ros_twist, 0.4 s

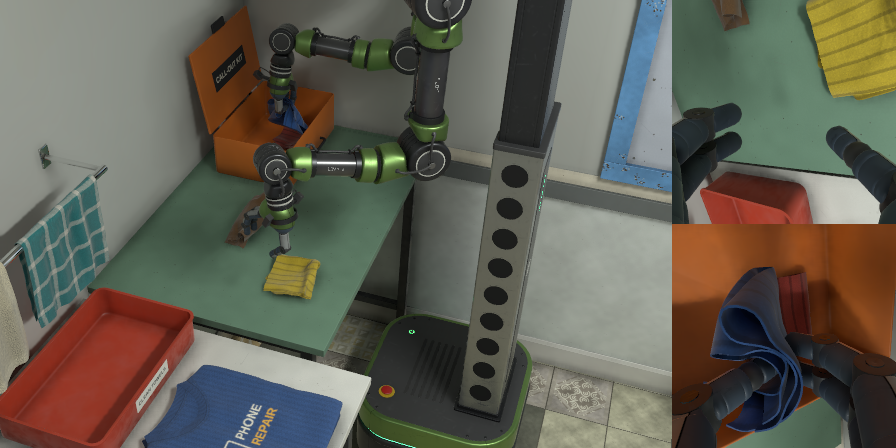R 592 -196 162, 7 -47 -88, -4 -88 47, 0, tips 0 -8 142, 12 9 145, -12 8 145. L 403 400 157, 44 -16 -88, -83 30 -47, 62, tips 0 40 146, 12 -39 147, -12 -39 147. Base. Camera -290 1824 1401, 27 -75 -60, -94 -34 1

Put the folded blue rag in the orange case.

right_twist: {linear: {x: 0.001, y: -0.003, z: -0.046}, angular: {x: 0.04, y: 0.05, z: -0.09}}
right_gripper: {position: 0.000}
right_thumb: {thumb_x: 0.000, thumb_y: 0.000, thumb_z: 0.000}
right_index: {index_x: 0.000, index_y: 0.000, index_z: 0.000}
right_middle: {middle_x: 0.000, middle_y: 0.000, middle_z: 0.000}
left_twist: {linear: {x: 0.000, y: 0.000, z: 0.000}, angular: {x: 0.00, y: 0.00, z: 0.00}}
left_gripper: {position: 0.062}
left_thumb: {thumb_x: 0.000, thumb_y: 0.000, thumb_z: 0.000}
left_index: {index_x: 0.000, index_y: 0.000, index_z: 0.000}
left_middle: {middle_x: 0.000, middle_y: 0.000, middle_z: 0.000}
cmd_vel: {linear: {x: 0.000, y: 0.000}, angular: {z: 0.000}}
